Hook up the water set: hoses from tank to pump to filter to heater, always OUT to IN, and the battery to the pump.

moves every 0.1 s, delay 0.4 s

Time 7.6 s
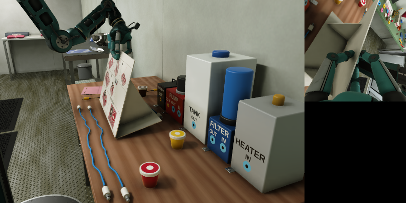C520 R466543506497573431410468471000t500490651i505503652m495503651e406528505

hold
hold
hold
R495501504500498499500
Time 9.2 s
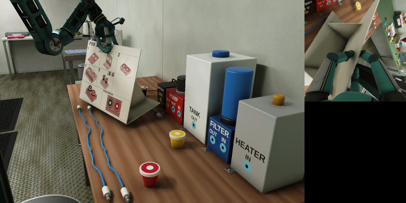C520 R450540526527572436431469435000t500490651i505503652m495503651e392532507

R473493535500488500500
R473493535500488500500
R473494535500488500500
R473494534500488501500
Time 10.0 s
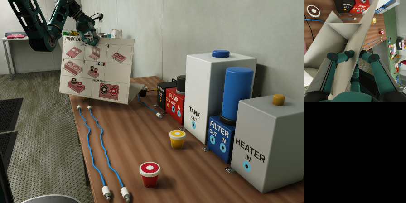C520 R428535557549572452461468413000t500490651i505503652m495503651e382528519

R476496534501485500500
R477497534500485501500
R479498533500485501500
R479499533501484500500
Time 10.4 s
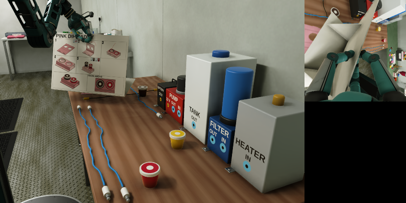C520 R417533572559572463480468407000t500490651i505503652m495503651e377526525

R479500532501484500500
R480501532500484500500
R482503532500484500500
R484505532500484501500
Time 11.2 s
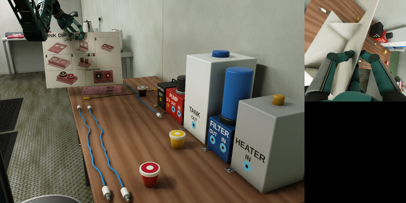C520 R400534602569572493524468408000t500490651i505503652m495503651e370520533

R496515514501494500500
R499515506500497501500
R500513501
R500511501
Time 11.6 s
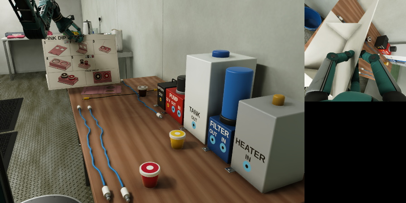C520 R395539615569572506540468414000t500490651i505503652m495503651e369518536

R499508502499500499500
R496506507497500498500
R493506511495500497500
R492507515494500497500
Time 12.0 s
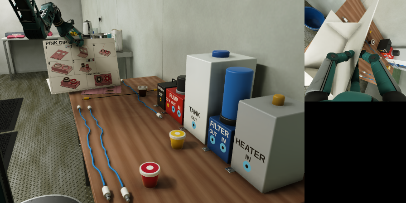C520 R395546617568573507543468415000t500490651i505503652m495503651e369518535

R492508515493500497500
R493508514494500497500
R493507513494499497500
R494505511496499498500
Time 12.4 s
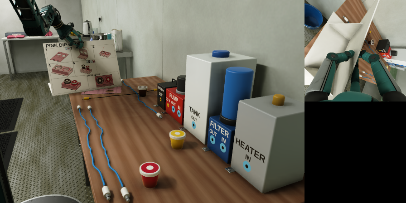C520 R393549621571570502541461418000t500490651i505503652m495503651e367513541

R495504508497500499500
R498502503498500499500
hold
R500500499
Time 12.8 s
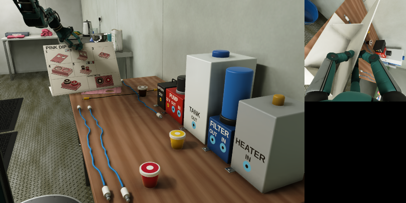C520 R390552627574567497540452422000t500490651i505503652m495503651e364502550

hold
Rt500518489i476486481m523487482
Rt500506497i491495495m508495495
Rt500499500i501500500m499500500
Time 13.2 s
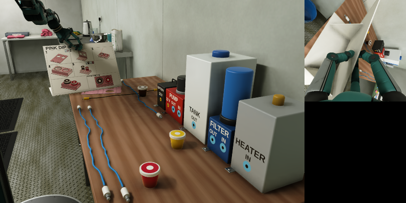C520 R389552628575566495539450423000t500490651i505503652m495503651e363499552

Rt500499500
Rt500499499i501501499m499501499
Rt500499499i502501499m499501499
Rt500495500i506503500m494503500
Rt500487500i513507500m489506500
Rt500486501i515508501m487508501
R500500500t500492501i510506501
Rt500499501
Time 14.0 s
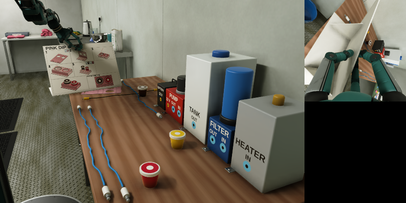C520 R389552628575566495539450423005t500486651i508504652m492505651e363499552

hold
hold
hold
hold
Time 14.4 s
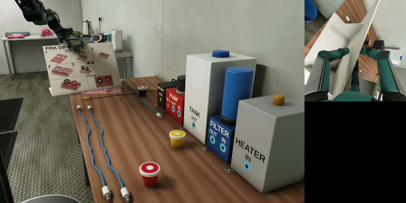C520 R389552628575566495539450423033t500473652i521512653m479512652e363499552

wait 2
R499499500
R496496500
R490491501
R484486501
R480483501
R478481501
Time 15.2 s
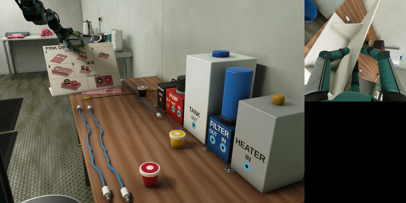C520 R389552628575566495539450423034t500475653i522512653m478513652e363499552

R479480501
R480481500500499500500t500502500i499499500m502499500
R486483495501495500500t500504498i495497498m504497498
R492485488501489500500t500502500i499499500m502499500
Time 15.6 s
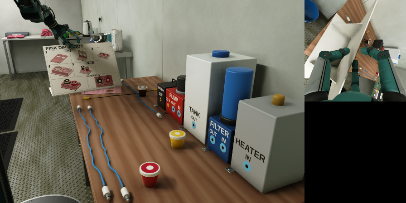C520 R381545628575566496539450423034t500475653i522512653m478513652e359496553

R494485481501486499500
R488485472502484499500
R480488465503482499500
R474493462503482498500
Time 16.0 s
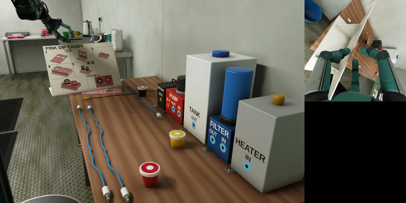C520 R374537627575566503546451425028t500477652i519511652m481511652e356501549

R470498463503482498500
R465504465503482498500
R461510469504482498500
R459516474504483499500
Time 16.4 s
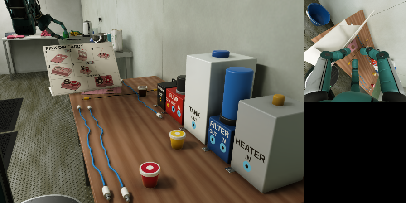C520 R366532613572565525563453438029t500477653i520512653m480511652e356517533

R457520479504483499500
R455523484505482499500
R455523487505483499500
R458520489505484500500
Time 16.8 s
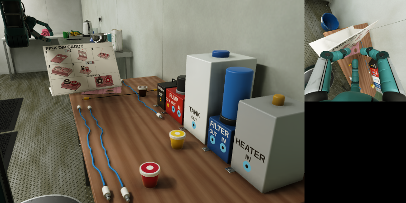C520 R350536601564561547577455454029t500477653i520512653m480511652e355527516

R462515491505485500500
R468510492504487500500
R477505493503491500500
R489502496
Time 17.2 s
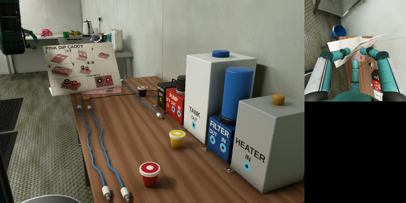C520 R330545595550556566585456472029t500477653i520512653m480511652e355531505

R497501499500499501500
hold
hold
hold
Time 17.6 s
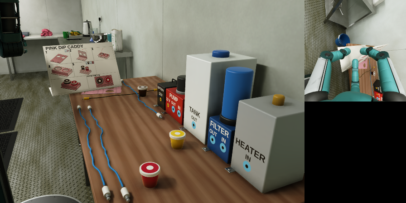C520 R320548592541552575588457481029t500477653i520512653m480511652e355533502

hold
B497500495
B490500484
B481501470
R499499499 B472501457
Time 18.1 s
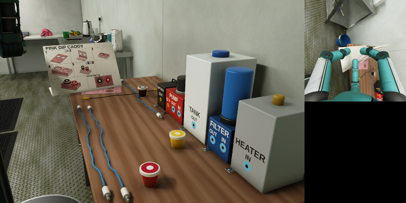C520 R320548593541553575589458482029t500477653i520512653m480511652e355533502

B465502447
B459502438
B455503431
B452503427
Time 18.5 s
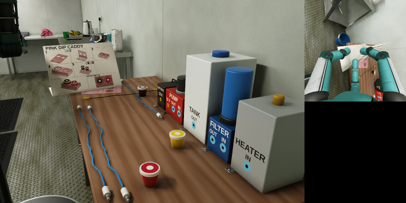C520 R323548593545553572588458476029t500477653i520512653m480511652e351533498

B451503425
B452503426
R500500500 B454503427
B457503433
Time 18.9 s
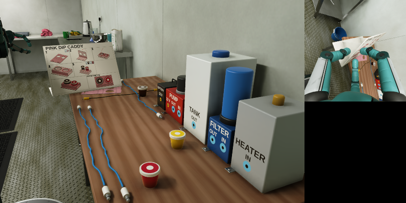C520 R330548589558553562581458460029t500477653i520512653m480511652e339533492

B461503442
B468502453
R501501501 B476501465
B484501477
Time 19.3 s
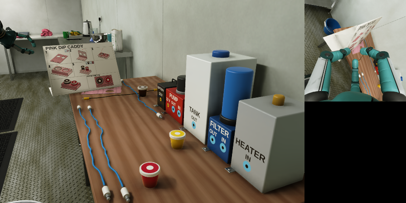C520 R337548584570553548570458443029t500477653i520512653m480511652e325533487

R502500500 B493501488
R501500500 B502501493
B511501489
R502500500 B520500477
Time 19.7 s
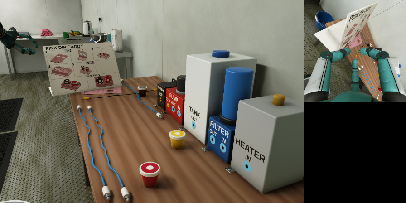C520 R340548581576553538562458434029t500477653i520512653m480511652e317533486

R503500500 B528500465
R504500499 B536499456
B543498448
R503500498 B550498440
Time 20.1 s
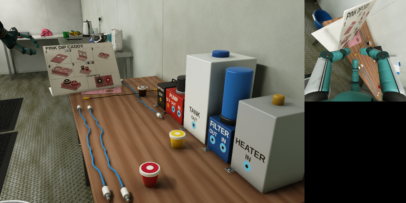C520 R345548580577552536560458432029t500477653i520512653m480511652e322533485

B556497435
B561496429
B565495424
B568495422
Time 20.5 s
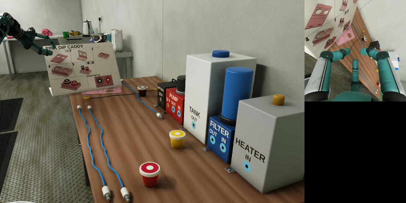C520 R377548570581553525551458425029t500477653i520512653m480511652e343533479

R501499498 B570494421
B571494420
B571494421
B569494425
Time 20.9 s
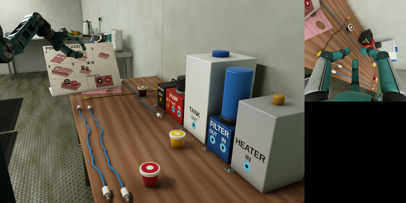C520 R425548546585553508534458416029t500477653i520512653m480511652e373533464

B566495428
B563495433
B558495437
B553496443
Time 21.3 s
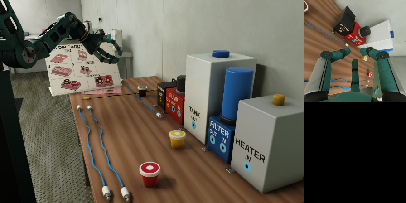C520 R472548507584553488514458410029t500477653i520512653m480511652e401533439

R498500501 B546497452
B539497460
B531498467
R498499503 B522498478
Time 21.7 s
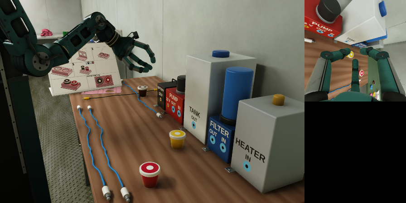C520 R504548465580553471495458409029t500477653i520512653m480511652e420533415

B514498487
hold
hold
hold
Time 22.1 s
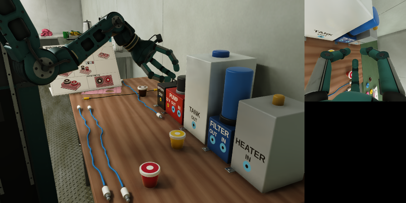C520 R518548438576553462484458411029t500477653i520512653m480511652e428533400

hold
R500500500
hold
hold
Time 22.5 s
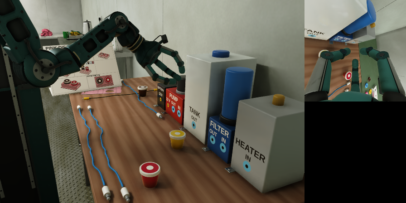C520 R519548435575553461483458411029t500477653i520512653m480511652e429533399

R500500500
hold
hold
R500502500 B500500500
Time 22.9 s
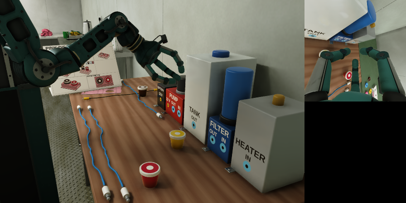C520 R519548435575553460483458411029t500477653i520512653m480511652e429533399

R500508499e500508500
R500516499e500517500
R500522500e500522500
R500526501e499522499
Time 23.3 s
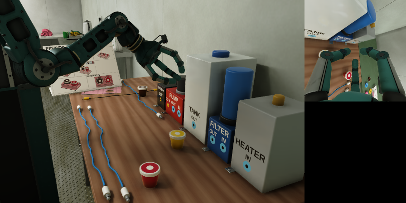C520 R519548435575553460482458411029t500477653i520512653m480511652e429533398

R500525501e499521499
R500521500e500520500
R500519500e500520500
R500519500e500520500
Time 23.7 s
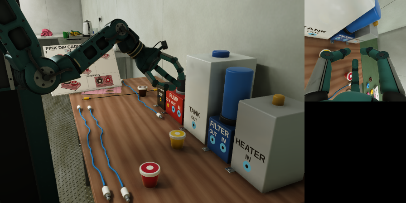C520 R519556435575553460482458411029t500477653i520512653m480511652e428541398

R500520500e500520500
R500516500e501520500
R500509500e501516501
R500502500
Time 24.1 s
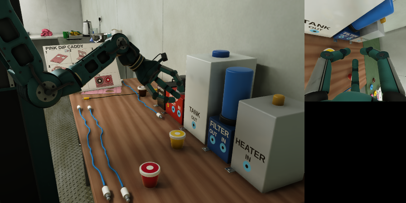C520 R519565435575553460482458411029t500477653i520512653m480511652e428549398

hold
hold
hold
R498502498500501500500t500501500i499499500
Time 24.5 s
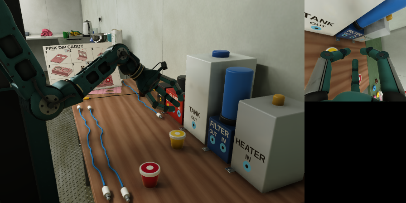C520 R519571435575553460483458411029t500477653i520512653m480511652e429556399

R490506490501505502500t500503500i498499500m502499500
R481511481503510503500t500508497i490494496m509495496
R472514472504514504500t500502500i498499500m502499500
R465517467504516504500t500505498i494497497m505497498
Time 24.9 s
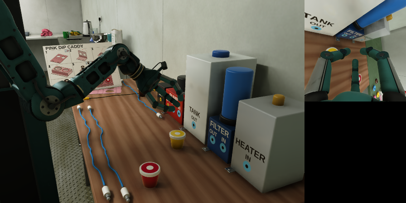C520 R519571435575553460482458411029t500477653i520512653m480511652e429556398

R462518465504515504500t500512495i486492492m514492493
R463519464504514504500t500501500i499499500m501499500
R464521465504514504500t500505498i492495497m508496497
R464523465503514503500t500492504i509505505m492505505
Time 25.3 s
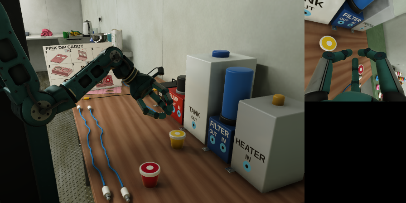C520 R508577423563559450468461414019t500482652i515509651m485509651e422558392

R465525466503514503500
R467526466503514503500
R472527468504514504500
R477526471504514504500
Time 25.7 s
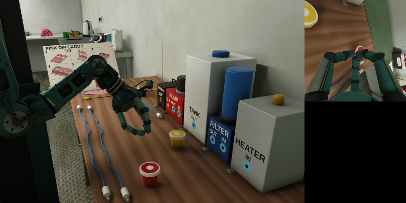C520 R491586408549565442453464419004t500487650i508505649m491505649e411560381

R486522478503512503500
R494516485502510503500
R499509493501506502500
hold
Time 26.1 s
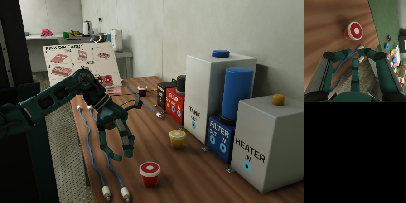C520 R478598394533571438439466429020t500482653i516509652m484509653e402560372

hold
hold
R503502494499500499500
R506505488497500498500
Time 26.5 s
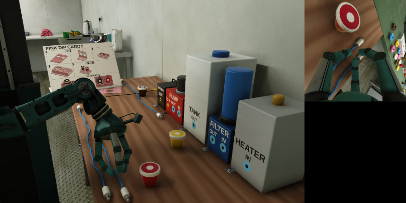C520 R476602390525573436433465434020t500482653i516509652m484509653e401560372

R508508485496500498500
R507509486496499498500
R505510488497499499500
R503510492
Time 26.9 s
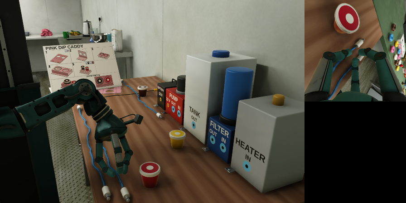C520 R478603388526571435432465435020t500482653i516509652m484509653e400560372

R502508495
R502505498
R501502499
hold
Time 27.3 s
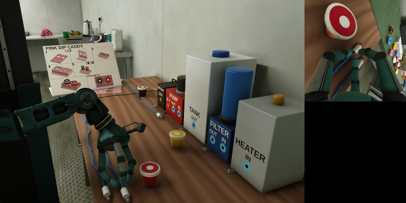C520 R480607382527568432432463436020t500482653i516509652m484509653e399560372

Rt500502500i498499500m503498500
Rt500505500i496498500m505497500
R500501500
Rt500505500i496498500m505497500
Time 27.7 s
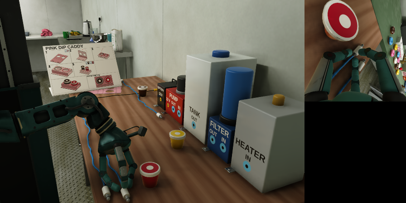C520 R480608382527568432432463436019t500482652i516509652m484509653e399560372

R500500500t500505500i496498500m505497500
Rt500501500i496498500m501500500
Rt500503499i497498499m504498498
Rt500507497i493496496m509495495
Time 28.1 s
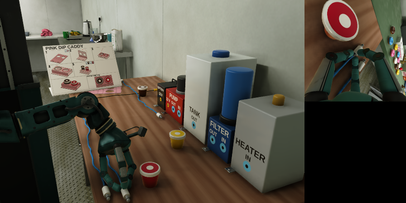C520 R480609382527568432432463436010t500487652i512507652m489507653e399560372

Rt500506497m508495496
Ri494497497
R500501500
Rt500506497i494497497
Rm509495495
